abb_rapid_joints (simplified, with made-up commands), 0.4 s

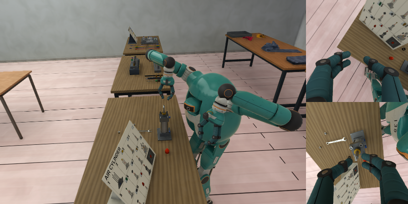R joints 118 58 -65 125 -64 90 129, 303 -67 302, 14 6 -99, -83 55 -8, 21, tips 0 -19 145, 12 18 146, -12 19 146. L joints 131 120 -89 127 -77 94 -47, 331 422 336, 42 8 -91, 16 -99 -1, 30, tips 0 24 146, 12 -23 147, -12 -23 147. Torso joints 481. Base. Camera 778 973 940, -30 -81 -51, -93 36 -3
T_ROB_R: MoveAbsJ [118.1,58.4,-65.2,125.2,-64.1,90.4,128.8], v10, fine, tool0;
T_ROB_R: g_MoveTo 20.6;
T_ROB_R: Set_thumb [0.0,-19.1,145.2];
T_ROB_R: Set_index [11.5,18.3,146.1];
T_ROB_R: Set_middle [-11.5,18.8,146.2];
T_ROB_L: MoveAbsJ [130.6,120.5,-88.5,127.2,-77.5,93.5,-47.4], v10, fine, tool0;
T_ROB_L: g_MoveTo 30.2;
T_ROB_L: Set_thumb [0.0,24.2,145.6];
T_ROB_L: Set_index [11.5,-23.2,146.6];
T_ROB_L: Set_middle [-11.5,-23.0,146.6];
Set_torso [481.1];
Set_base [0.0,0.0,0.0];

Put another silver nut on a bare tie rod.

T_ROB_R: MoveAbsJ [112.5,67.1,-66.0,132.2,-76.9,85.4,120.0], v150, fine, tool0;
T_ROB_R: g_MoveTo 20.7;
T_ROB_R: Set_thumb [0.0,-19.3,145.2];
T_ROB_R: Set_index [11.5,18.5,146.1];
T_ROB_R: Set_middle [-11.5,19.0,146.2];
T_ROB_L: MoveAbsJ [130.6,120.4,-88.5,127.2,-77.5,93.5,-47.3], v10, fine, tool0;
T_ROB_L: g_MoveTo 30.0;
T_ROB_L: Set_thumb [0.0,24.8,145.8];
T_ROB_L: Set_index [11.5,-23.3,146.5];
T_ROB_L: Set_middle [-11.5,-22.7,146.7];
